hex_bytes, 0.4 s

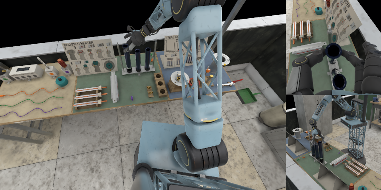R -128 632 765, -71 70 8, 11 0 99, 41, tips 0 -33 175, 30 97 176, 0 31 178, -30 94 176. Camera 1687, 0 88 47, 100 0 0

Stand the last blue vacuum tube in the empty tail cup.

7B880F848800800800D4D800800800800800800800800800800800800
